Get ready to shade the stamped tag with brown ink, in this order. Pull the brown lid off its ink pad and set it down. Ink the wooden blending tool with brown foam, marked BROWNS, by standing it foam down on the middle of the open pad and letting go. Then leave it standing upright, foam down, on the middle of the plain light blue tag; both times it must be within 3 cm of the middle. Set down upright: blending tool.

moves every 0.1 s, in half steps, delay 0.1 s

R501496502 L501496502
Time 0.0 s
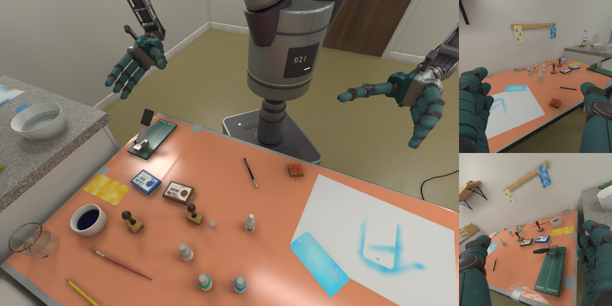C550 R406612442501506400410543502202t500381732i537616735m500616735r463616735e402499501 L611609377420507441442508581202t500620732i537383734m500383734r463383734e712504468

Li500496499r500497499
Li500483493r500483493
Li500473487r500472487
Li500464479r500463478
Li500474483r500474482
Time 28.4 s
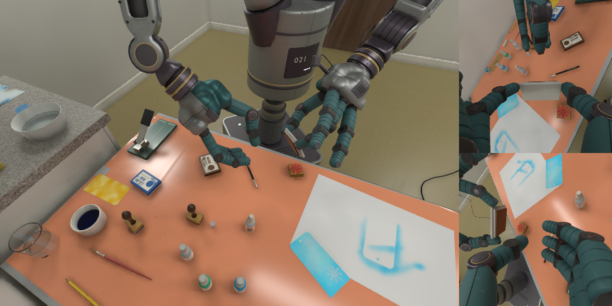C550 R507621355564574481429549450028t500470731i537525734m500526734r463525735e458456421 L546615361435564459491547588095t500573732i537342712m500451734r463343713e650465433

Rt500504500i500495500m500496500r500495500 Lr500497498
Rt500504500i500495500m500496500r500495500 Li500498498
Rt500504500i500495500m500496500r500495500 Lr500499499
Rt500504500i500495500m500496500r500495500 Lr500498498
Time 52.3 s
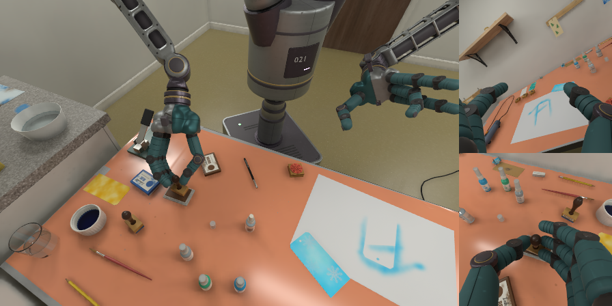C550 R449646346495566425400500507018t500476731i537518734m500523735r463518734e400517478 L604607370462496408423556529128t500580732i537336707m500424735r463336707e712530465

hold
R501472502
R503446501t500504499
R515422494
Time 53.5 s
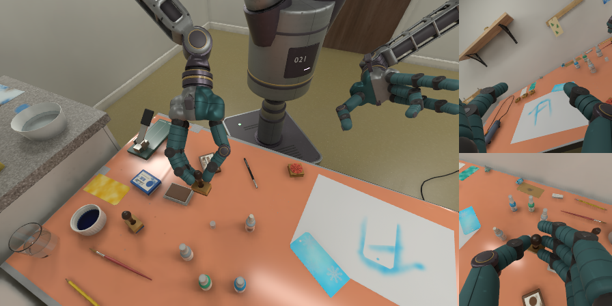C550 R477621331499566425400500500017t500477731i537517734m500523735r463516733e411498453 L604607370462496408423556529128t500580732i537336707m500424735r463336707e712530464

R604482449500492500500e538514411
R604486449500492500500t500503499m500493498
R604488449499492498500
R604490449497492499500t500502499m500494498
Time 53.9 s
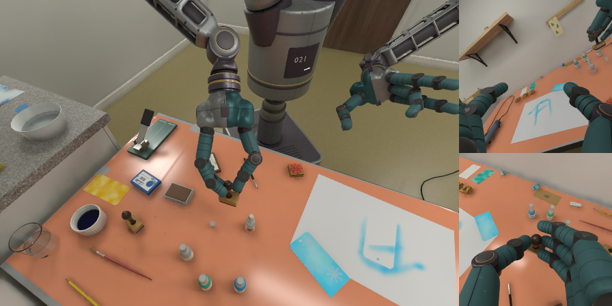C550 R498619321503566425400499496018t500477731i537516734m500523735r463516733e419501435 L604607370462496408423556529128t500580732i537336707m500424735r463336707e712530464

R604494449497492499500i500501500r500501500e550532418
R605498451500492500500e555536418
R605504451500492500500m500493498
R604506449498492501500t500503499
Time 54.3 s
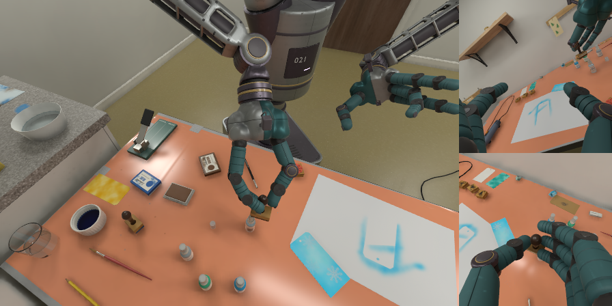C550 R520619310507566425400500491018t500476731i537517734m500523735r463517733e430507418 L604607370462496408423556529128t500580732i537336707m500424735r463336707e712530464

R603514452497492499500t500504499i500499500r500499500
R603518452499492498500t500505499m500493498e563548434
R600524453499492498500e565552438
R595536453499492498500t500504499e566562441
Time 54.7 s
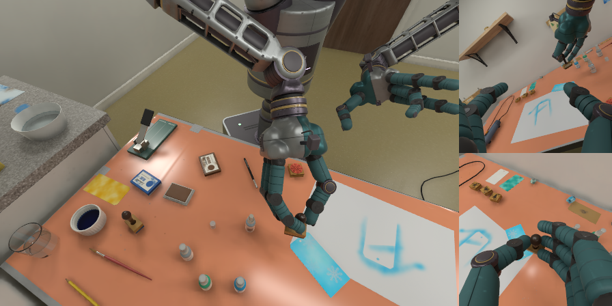C550 R541623299511565425401500486018t500476732i537516734m500522735r463516733e444515404 L604608370462496408423556529128t500580732i537336707m500424735r463336707e712531465

R590546456497492499500t500503499m500493498
R570570466497492499500t500502499i500501500m500494498r500501500
R552582478497494499500t500501500
R525584492m500495498r500501501e527582486
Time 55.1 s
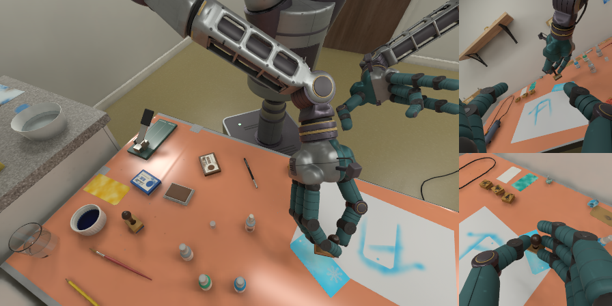C550 R556632291513565425402500482018t500476732i537516734m500522736r463516733e454524396 L604607370462496408423556529128t500580732i537336707m500424735r463336707e712530464

R509574500e511578499 L499496503
R497552504
R496528505i500501500
R497510504r500501500
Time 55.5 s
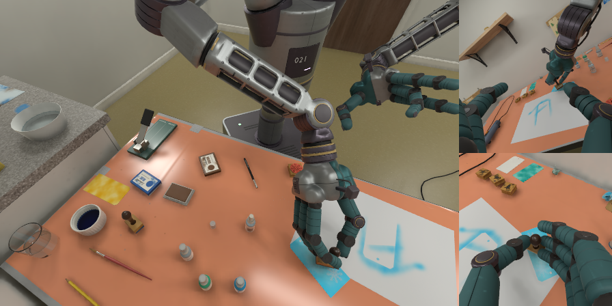C550 R560648289514565425402500481018t500475732i537517734m500522735r463517734e458538394 L604607370462496408423556529128t500580732i537336707m500424735r463336707e712530465

Rt500502499m500496499
hold
hold
hold
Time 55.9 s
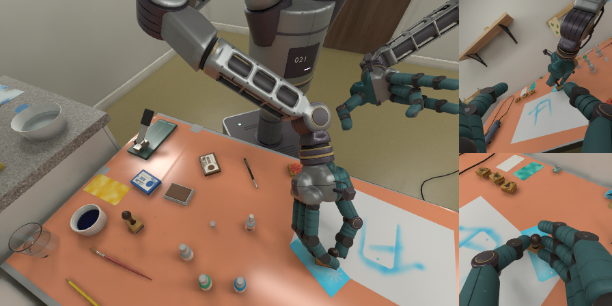C550 R560649289515565425402500481018t500475732i537518734m500522735r463518734e458540395 L604607370462496408423556529128t500580732i537336707m500424735r463336707e712530464

Rt500503499m500495498r500499500
R496498502i500499500
hold
Rr500501500
Rm500496499
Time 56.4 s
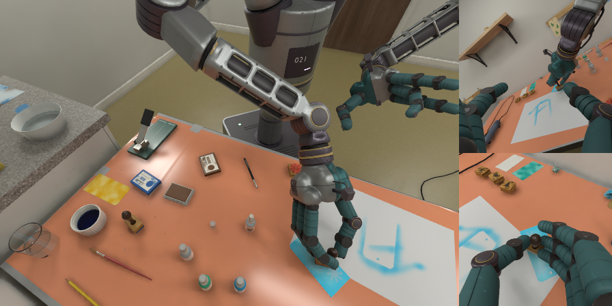C550 R559649289515565425402500481018t500475732i537517734m500521735r463516734e458539395 L604607370462495408423556529128t500580732i537336707m500424735r463336707e712530464

hold
hold
R498502501
R498506501
R499508503
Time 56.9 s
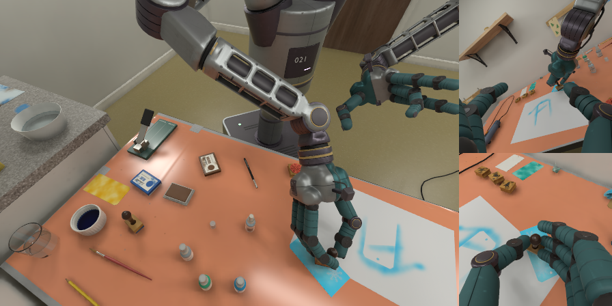C550 R559650289515565425402500481018t500475732i537517734m500521735r463516733e458540395 L604607370462495408423556529128t500580732i537336707m500424735r463336707e712530464

R501510502
Rt500504498
hold
Rm500496499
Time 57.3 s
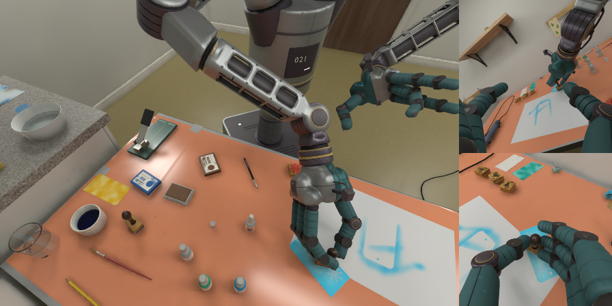C550 R559650289515565425402499480017t500475732i537517734m500521735r463516733e458540395 L604607371462495408423556529128t500580732i537336707m500424735r463336707e712530464

Rt500506498i500499500m500495498
Rt500507498m500494498r500501502
R499504503
R499498503
R501494502
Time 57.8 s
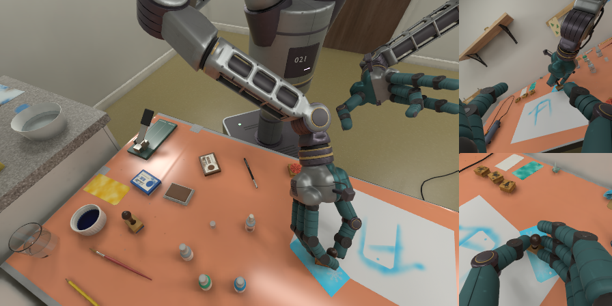C550 R559650289514565425402499480016t500476732i537516734m500521735r463516733e458539395 L604607371462495408423556529128t500580732i537336707m500424735r463336707e712531464

R501494502t500505499m500494498r500502501
Rt500503499m500495498
Rt500502499i500501500m500495498
hold
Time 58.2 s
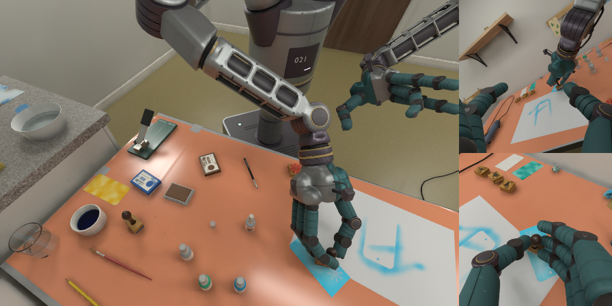C550 R559649289515565425402500481017t500477732i537516734m500522735r463516734e458539395 L604607370462496408423556529128t500580732i537336707m500424735r463336707e712530464

Rt500501500m500496499r500502501
hold
hold
R503494501t500502499i500501500
hold
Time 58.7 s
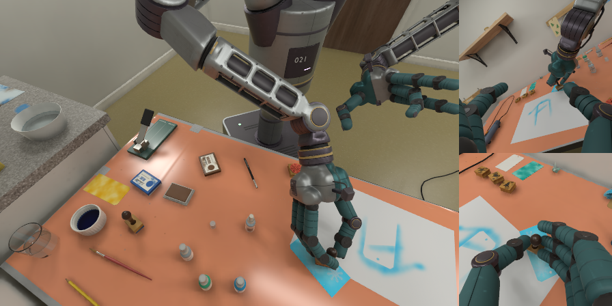C550 R559649289515565425402500481018t500476732i537517734m500522735r463516734e458539395 L604607370462496408423556529128t500580732i537336707m500424735r463336707e712530464

Rt500501499r500502500
Rm500497499
Rt500502499m500496498
Rt500503499r500499500
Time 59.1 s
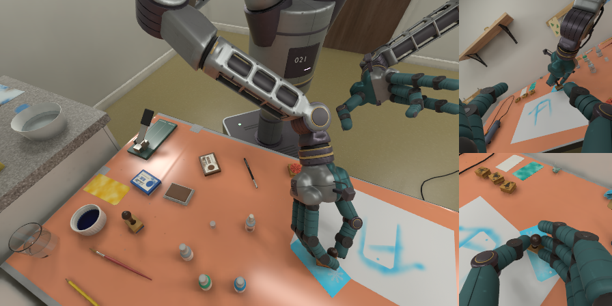C550 R560649289515565425402500481018t500475732i537518734m500522735r463518734e458539395 L604607370462496408423556529128t500580732i537336707m500424735r463336707e712530464

Rt500502499m500497499r500499500
Rt500501500m500499500
Rt500499500i500501500m500501500r500501500
Rt500498500i500502500m500502500r500502500
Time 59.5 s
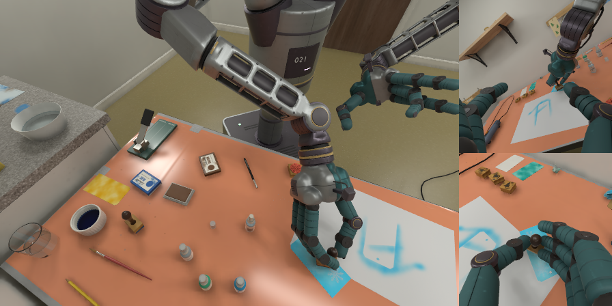C550 R560649289515565425402500481019t500475732i537518734m500522735r463518734e458539395 L604607370462496408423556529128t500580732i537336707m500424735r463336707e712530464

Rt500497500i500503500m500502500r500503500
Rt500497500i500503500m500503500r500504500
Rt500494500i500508500m500506500r500509500
Rt500489500i500513500m500511499r500514500
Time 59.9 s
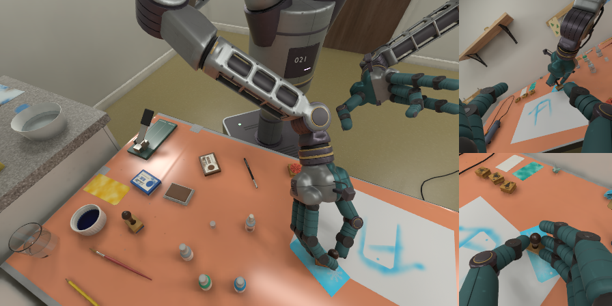C550 R560649289515565425402500481026t500471732i537522734m500526735r463523734e458539395 L604607370462496408423556529128t500580732i537336707m500424735r463336707e712530464

Rt500487500i500515500m500512499r500515500
Rt500491500i500511501
hold
Rt500499500
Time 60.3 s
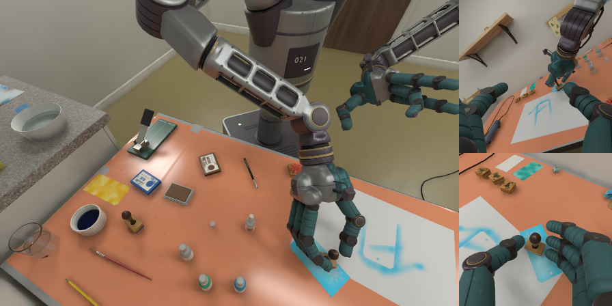C550 R560649289515565425402500481049t500460732i537536734m500537734r463537734e458539395 L604607370462496408423556529128t500580732i537336707m500424735r463336707e712530464

Ri500501500
hold
hold
R500472504
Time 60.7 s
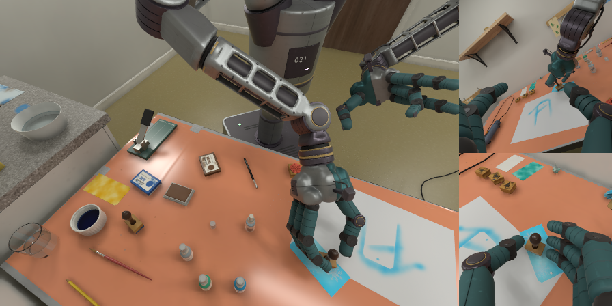C550 R560649289515565425402500481050t500460732i537538735m500538734r463537734e458539395 L604607370462496408423556529128t500580732i537336707m500424735r463336707e712530464

R499446507
R495418525e481444507
R492408545e473432514 Le502506504
R487404563e467428519 Le502506504
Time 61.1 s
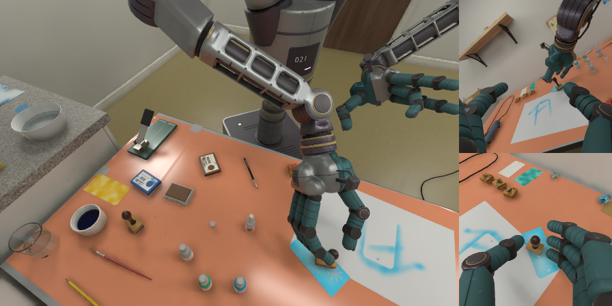C550 R559635293515564425402500480050t500460732i537538735m500538734r463537734e454528397 L604607370462495408423556529128t500579732i537336707m500424735r463336707e712530465

R487418572e468432521
R491432561e476450519
R491454543e484464513
R497484524e496488505
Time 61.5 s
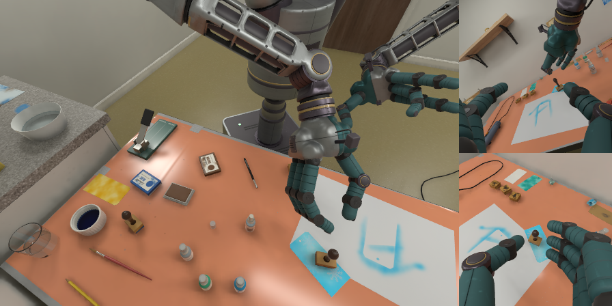C550 R557623305515564425402500480050t500460732i537538735m500538734r463538734e449518400 L604607371462495408423556529128t500579732i537336707m500424735r463336707e713531465

R501486506e500496500
R500500504e507506496
hold
hold
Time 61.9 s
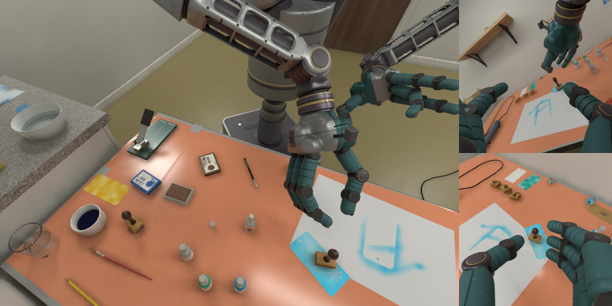C550 R556622306515565425402500481050t500460732i537538735m500538734r463538734e448517401 L604607370462496408423556529128t500579732i537336707m500424735r463336707e713531465

hold
hold
hold
hold
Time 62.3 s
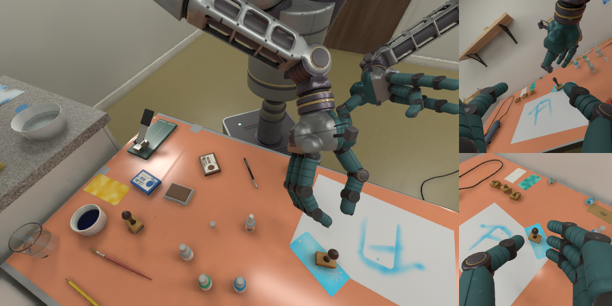C550 R556622306515565425402500481050t500460732i537538735m500538734r463538734e448517401 L604607370462496408423556529128t500579732i537336707m500424735r463336707e713531465

hold
hold
hold
hold
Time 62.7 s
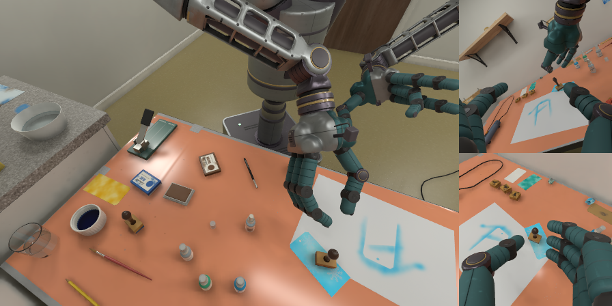C550 R556622306515565425402500481050t500460732i537538735m500538734r463538734e448517401 L604607370462496408423556529128t500579732i537336707m500424735r463336707e713531465

done
